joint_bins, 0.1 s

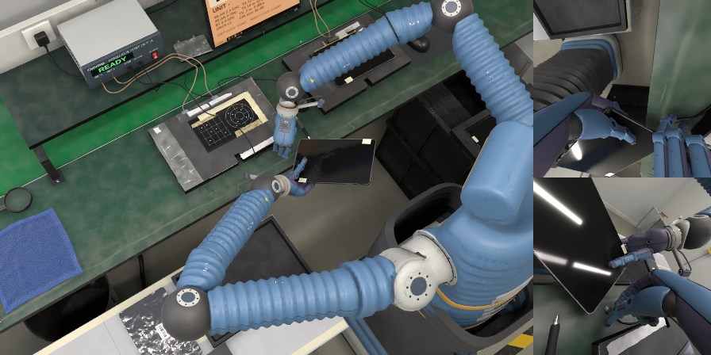R joints 116 6 -120 92 -34 51 99, 606 197 19, 4 -4 -100, -73 68 -5, 7, tips 17 26 144, 15 61 142, 6 34 81, -9 31 70. L joints -46 111 30 135 -51 25 -16, 520 191 46, 49 -84 -21, 58 14 80, 2, tips 13 -36 145, 24 -52 141, 11 -53 145, -10 -59 140. Torso joints 232. Camera -50 768 1678, 33 -25 -91, -54 -84 4

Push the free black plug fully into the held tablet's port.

129 128 128 128 128 129 128 15 128 128 128 128 128 128 128 128 128 128 128 128 128 128 128 128 128 128 128 0 128 128 128 128 128 128 128 128 128 128 128 128 128
